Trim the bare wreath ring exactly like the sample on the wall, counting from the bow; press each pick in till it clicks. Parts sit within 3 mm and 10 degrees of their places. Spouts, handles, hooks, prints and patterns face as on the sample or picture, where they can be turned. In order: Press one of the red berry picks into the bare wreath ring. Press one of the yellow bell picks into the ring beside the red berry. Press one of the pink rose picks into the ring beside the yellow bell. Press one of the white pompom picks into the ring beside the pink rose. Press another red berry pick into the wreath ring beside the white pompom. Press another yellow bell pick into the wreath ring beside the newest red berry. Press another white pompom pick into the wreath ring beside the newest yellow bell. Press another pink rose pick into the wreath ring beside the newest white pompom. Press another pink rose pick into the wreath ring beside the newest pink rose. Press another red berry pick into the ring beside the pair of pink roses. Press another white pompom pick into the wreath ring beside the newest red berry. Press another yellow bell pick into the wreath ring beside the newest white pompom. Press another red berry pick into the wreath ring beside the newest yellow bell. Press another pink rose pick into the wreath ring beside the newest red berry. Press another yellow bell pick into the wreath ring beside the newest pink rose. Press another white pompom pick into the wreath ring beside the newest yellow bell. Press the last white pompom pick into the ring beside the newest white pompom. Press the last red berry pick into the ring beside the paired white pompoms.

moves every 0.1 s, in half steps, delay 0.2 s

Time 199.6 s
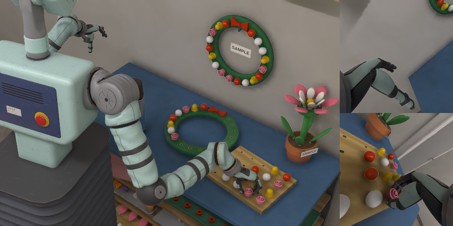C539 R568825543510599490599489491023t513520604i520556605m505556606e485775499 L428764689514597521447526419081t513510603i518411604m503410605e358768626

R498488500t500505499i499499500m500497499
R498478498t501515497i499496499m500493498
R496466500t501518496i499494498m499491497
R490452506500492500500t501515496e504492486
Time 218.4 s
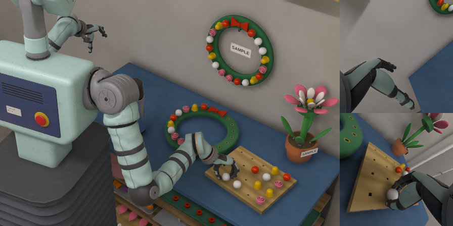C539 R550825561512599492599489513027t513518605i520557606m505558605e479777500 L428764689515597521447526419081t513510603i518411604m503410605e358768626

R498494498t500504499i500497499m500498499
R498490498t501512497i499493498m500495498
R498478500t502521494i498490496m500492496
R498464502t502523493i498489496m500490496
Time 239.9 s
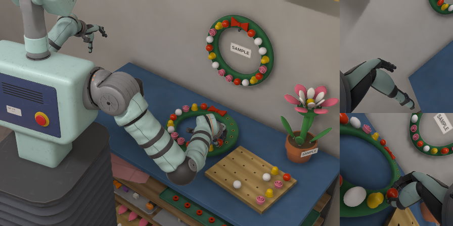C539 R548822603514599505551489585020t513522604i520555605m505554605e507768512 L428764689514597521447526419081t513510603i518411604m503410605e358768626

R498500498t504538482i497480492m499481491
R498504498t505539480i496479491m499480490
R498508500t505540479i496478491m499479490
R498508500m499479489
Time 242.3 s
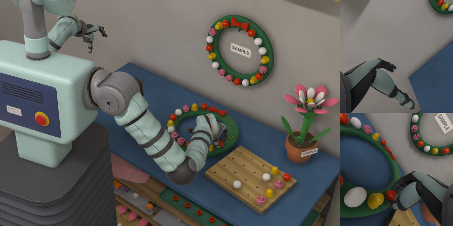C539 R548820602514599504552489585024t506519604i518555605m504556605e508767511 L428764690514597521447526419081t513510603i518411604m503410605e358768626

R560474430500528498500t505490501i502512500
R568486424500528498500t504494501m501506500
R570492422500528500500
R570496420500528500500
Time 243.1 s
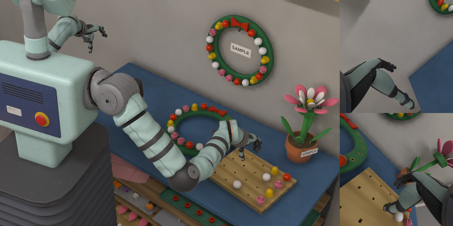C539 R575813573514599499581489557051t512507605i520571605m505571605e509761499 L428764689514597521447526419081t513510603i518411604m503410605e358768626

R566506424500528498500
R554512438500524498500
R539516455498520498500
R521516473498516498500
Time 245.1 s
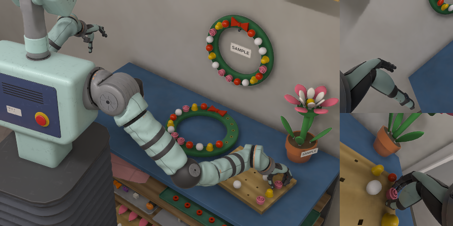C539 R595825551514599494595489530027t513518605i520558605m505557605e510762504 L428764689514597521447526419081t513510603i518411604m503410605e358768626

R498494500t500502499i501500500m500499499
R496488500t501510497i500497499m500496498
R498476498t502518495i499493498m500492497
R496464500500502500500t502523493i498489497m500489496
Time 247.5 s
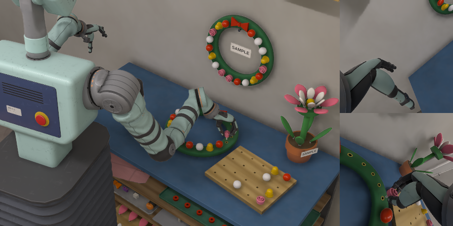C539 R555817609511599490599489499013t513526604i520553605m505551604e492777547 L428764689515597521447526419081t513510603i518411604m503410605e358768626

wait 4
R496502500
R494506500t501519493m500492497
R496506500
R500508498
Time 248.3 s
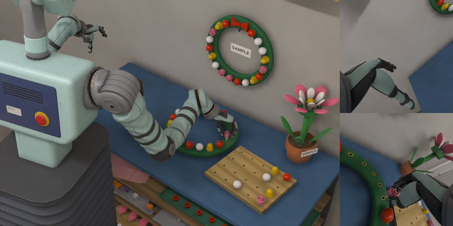C539 R555818609511599490599489499013t513526604i520553605m505551605e492777547 L428764690515597521447526419081t513510603i518411604m503410605e358768626

R502508496
R502506496
R500506498
R498508500
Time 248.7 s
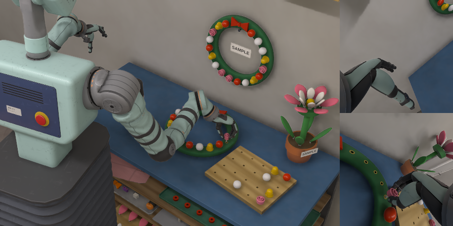C539 R555821609511599490599489499013t512526604i520553605m505551605e492777546 L428764690515597521447526419081t513510603i518411604m503410605e358768626

hold
hold
hold
R498500498t504528487i498485494m499486493
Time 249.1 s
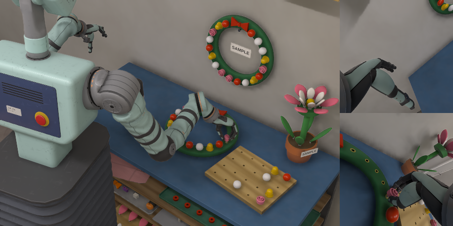C539 R555822609511599490599489499013t512526604i520553605m505551605e492777547 L428764690515597521447526419081t513510603i518411604m503410605e358768626

R498504498t506535481i497481492m499483491
R498508498t506535480i497481491m499482490
R498510498t506536480i497479491m499481490
R498510500
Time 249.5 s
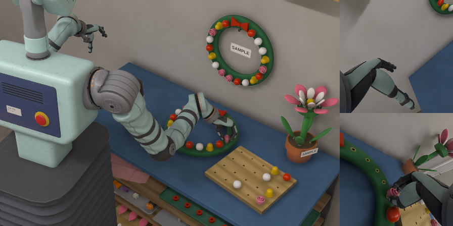C539 R555823609511599490599489499011t512528603i520552604m507550604e492777547 L428764689515597521447526419081t513510603i518411604m503410605e358768626

R498512500
R498512500
R498514498
R498518500
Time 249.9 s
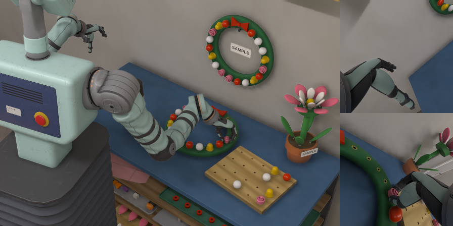C539 R555825609512599490599488499010t511528603i515551604m506550604e493777547 L427764689515597521447526419081t513510603i518411604m503410605e358768626

R498522500
R500498500t507536479i502481492
hold
hold
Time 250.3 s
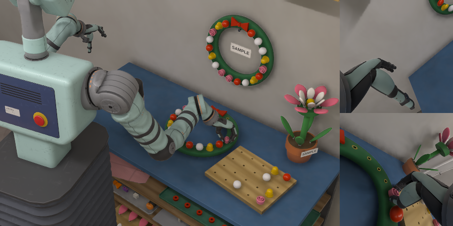C539 R555824609511599490599488499010t511528603i518552605m506550604e493777547 L427764689515597521447526419081t513510603i518411604m503410605e358768626

R498502502
hold
Rt507537478
Rt505528487i493487494m498487494
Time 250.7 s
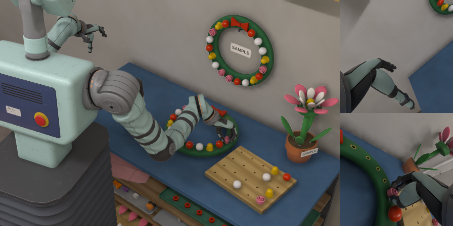C539 R555824608511599490599489498009t512528603i525549604m506549604e492777547 L427764689515597522447526419081t513510603i518411604m503410605e358768626

R496500502t501509497i497497499m499496498
Rt500499500i501501500m500501500
R496498502i502501500
R496496502t501499500i502501500m501501500
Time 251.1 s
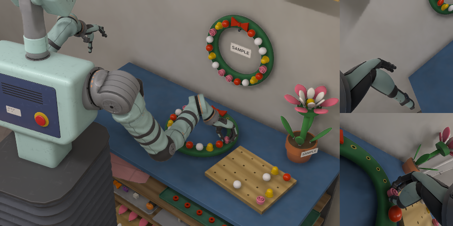C539 R555825609511599490599489499013t511526604i525551604m506552605e492777547 L428764690514597521447526419081t513510603i518411604m503410605e358768626

Rt501498500i501502500
R498490500t502495500i499506500m500505499
R498478500t502488500i497513500m500511499
R500464496500502500500t502485501i496515501m500518499
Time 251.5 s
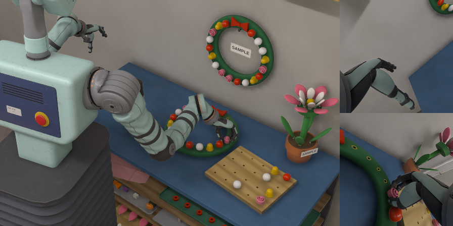C539 R555824609511599490599489499018t511523604i526553605m507555605e492777547 L428764689514597521447526419081t513510603i518411604m503410605e358768626

R507452478498506500500t501490501m499514500
R519450455494508502500i497506500m499506500
R532462429492510502500t500499500i498502500m499499501
R542478411492512500500e517500460
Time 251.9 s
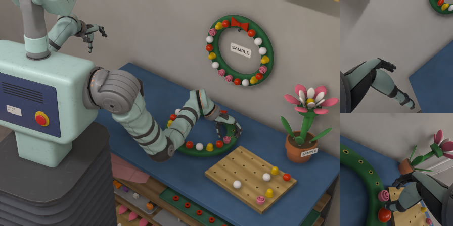C539 R557815604510599488599490496046t513510605i522568605m506571605e491778545 L427764690515597521447526419081t513510603i518411604m503410605e358768626

R545488403490512500500i499500500e521498451
R547492401490512500500
R545496401490512500500
R545498401492510500500
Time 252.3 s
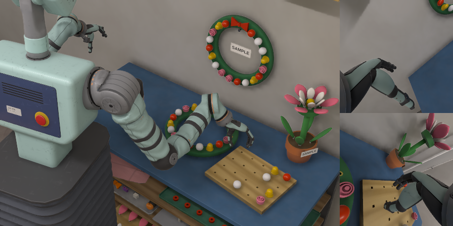C539 R567812583507598481599490488046t513510605i520568605m506568605e495778535 L428764689515597521447526419081t513510603i518411604m503410605e358768626

R545498403492510500500
R545498401490512500500e523484455
R543502401490512502500e525482455
R541508407492510502500e523482461
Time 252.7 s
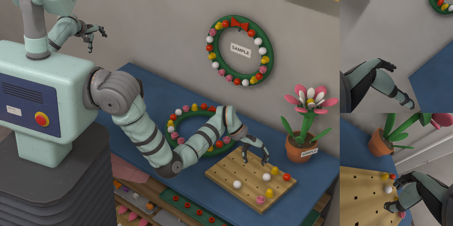C539 R577813561505596474597490480046t513510605i520568605m506568605e499776525 L428764689515597521447526419081t513510603i518411604m503410605e358768626

R534514425492510500500e519486473
R525518445492508500500
R513518468496506500500
R504512486498504498500
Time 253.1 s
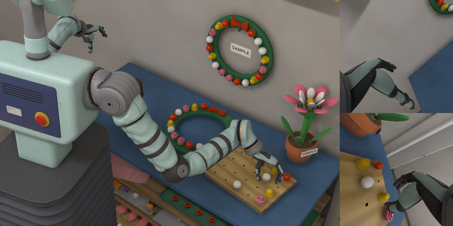C539 R586817543501595467596490473046t513510605i520568605m506568605e503772518 L428764689514597521447526419081t513510603i518411604m503410605e358768626

hold
R498498500500500500500
hold
hold
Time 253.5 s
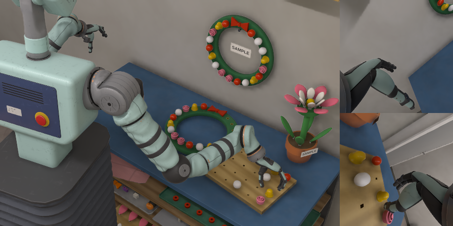C539 R586818542501594467595489472046t513510605i520568605m506568605e504772518 L428764689514597521447526419081t513510603i518411604m503410605e358768626

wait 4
R496510500t500503500i500497500m500496500
R496522502t500505500i500495500m500495500
R498524500i500495500m500495500
R498520500t500505500i500495500m500495500
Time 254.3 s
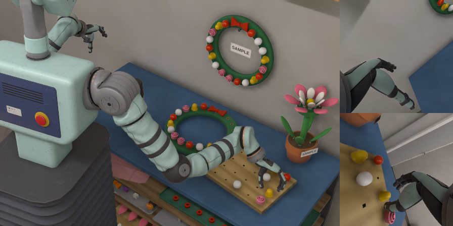C539 R586821543501594467595489472041t513512605i520566605m506566605e504772519 L428764689514597521447526419081t513510603i518411604m503410605e358768626

R498512500t500504500i500495500m500495500
R498504498t500504500i500495500m500495500
R498500498t500504500i500495500m500494500
Rt500504500i500495500m500494500
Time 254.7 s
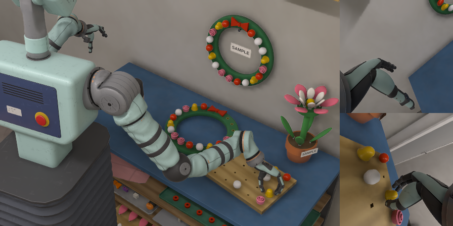C539 R586825543501594467595489472029t513518605i520559605m505559605e504772520 L428764689514597521447526419081t513510603i518411604m503410605e358768626

Rt500504500i500495500m500494500
Rt500505500i500495500m500494500
Rt500505500i500495500m500499500
Rt499500500i500495500
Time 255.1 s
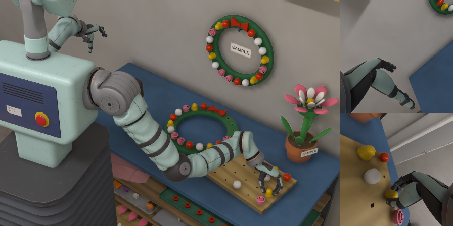C539 R586825543501594467595489472020t513521605i520554605m506554606e504772520 L428764689514597521447526419081t513510603i518411604m503410605e358768626

R498494498t500505499i500498500m500496499
R498490498t501513497i499495498m499491497
R498478500t502518494i498493497m499490496
R496464502
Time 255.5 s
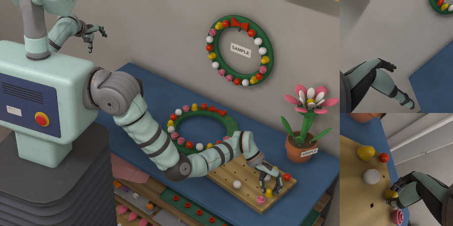C539 R586825543501594467595489472018t513522605i520552606m505552606e504772519 L428764689514597521447526419081t513510603i518411604m503410605e358768626

R492448512500494500500t501518495i499492498m500491496
R487438528500490500500t501517495
R478448557500486500500t501518495i499491497m500490496e496504516
R470464583500484500500t501520493i498491496m500489495e497506534
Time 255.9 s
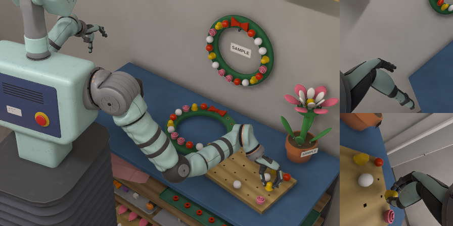C539 R585815546502594467596489476016t513523604i520552606m505552606e503773519 L428764689514597521447526419081t513510603i518411604m503410605e358768626

R467476595500484500500t501522492i498490496m500488495e495508548
R465486599500486500500e493506554
R463492599500486500500e493504554
R463496599500484500500t502522492m498487494
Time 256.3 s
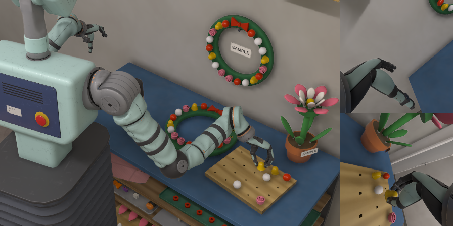C539 R578810566506594467599489488016t513523604i520551605m506552606e501774528 L428764690514597521447526419081t513510603i518411604m503410605e358768626

R463496597500484500500
R463496599500484500500
R465498599502484500500
R465498597502484500500
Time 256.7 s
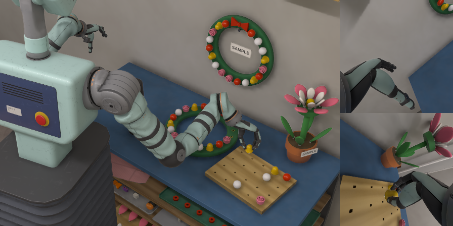C539 R570810588510594468599489500015t513524604i520551605m504552606e500774541 L428764689514597521447526419081t513510603i518411604m503410605e358768626

R465502597500484500500
R465508593500484500500e502482556
R472516575502486500500
R479522553502488500500
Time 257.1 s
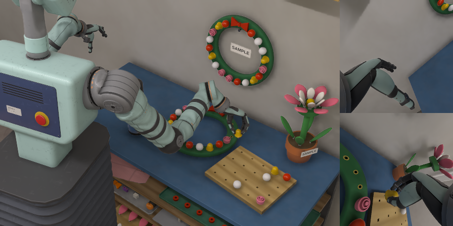C539 R562812612514594469599489513015t513524604i520551605m504552606e499772554 L428764690514597521447526419081t513510603i518411604m503410605e358768626

R489522528502492500500
R496516508502496500500
R498508498
Rt502522492i498489496
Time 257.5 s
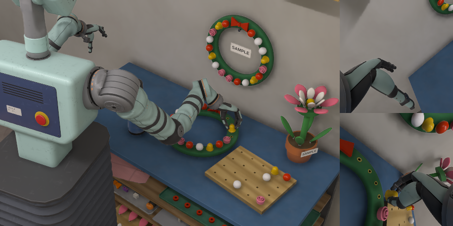C539 R560816618516594470598489518015t513524604i520551605m504552606e499770559 L428764690515597521447526419081t513510603i518411604m503410605e358768626

hold
hold
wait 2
R500496496
hold
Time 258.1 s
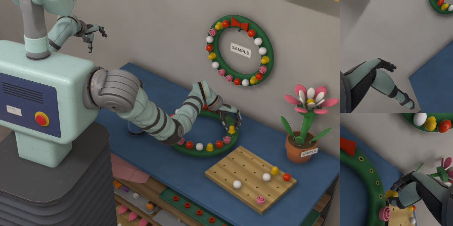C539 R560817618516594471598489518015t513524604i520551605m504552606e499770558 L428764690515597521447526419081t513510603i518411604m503410605e358768626

hold
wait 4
R496504500
R496510500
R496510500
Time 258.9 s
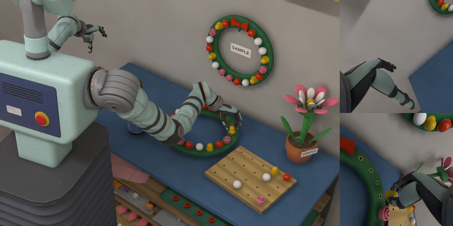C539 R561817617516594471598489518015t513524604i520551605m504552606e499770558 L428764690515597521447526419081t513510603i518411604m503410605e358768626

R498508500
R500506498
R502506496
R500508496
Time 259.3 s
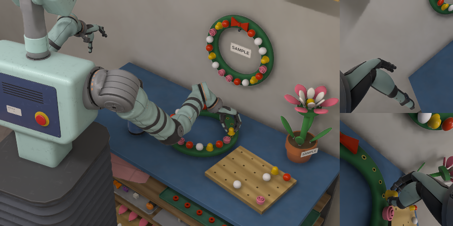C539 R560820618516594471598489518015t513524604i520551605m504552606e499770559 L428764690515597521447526419081t513510603i518411604m503410605e358768626

R498508498
hold
hold
hold
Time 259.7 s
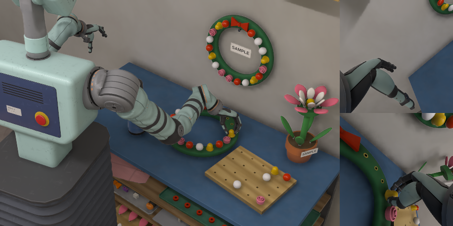C539 R560822617516594471598489518015t513524604i520551605m504552606e499770559 L428764690515597521447526419081t513510603i518411604m503410605e358768626

R498498500t503532486i497483493m500482491
R498504500t505539478i496479490m500478487
R498508498t505540478
R498508498i495479490
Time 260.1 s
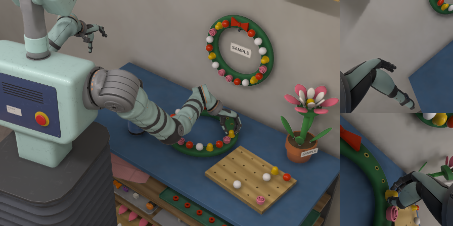C539 R561823617516594471598489518015t512524604i522550605m506552606e499770559 L428764689515597521447526419081t513510603i518411604m503410605e358768626

R498508498t507540478m499476486
R498512498m499476486
R498514496
R498518496
